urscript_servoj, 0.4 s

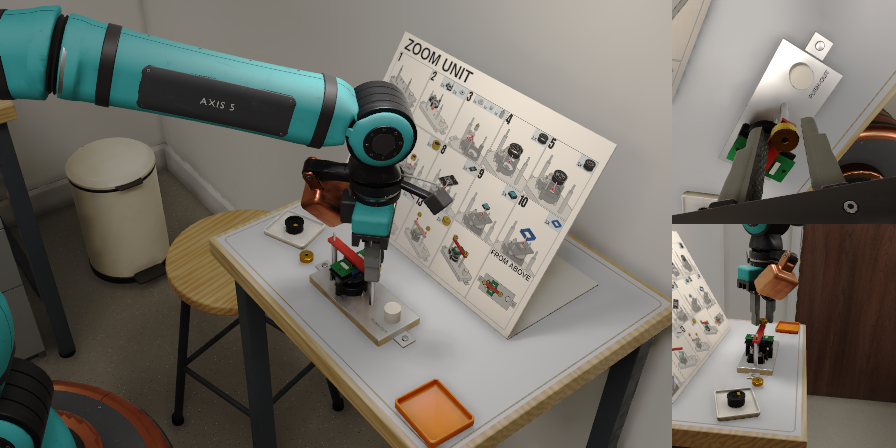R joints 38 -1 108 0 73 -164, 510 -355 90, 0 0 -100, -81 -59 0, 29. Camera -96 -921 814, 54 57 -62, 72 -69 -1
servoj([0.6677, -0.0209, 1.8926, -0.0022, 1.2673, -2.8637])
rq_move(187)

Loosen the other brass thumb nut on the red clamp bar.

servoj([0.6657, -0.0184, 1.8886, -0.0010, 1.2739, -1.9109])
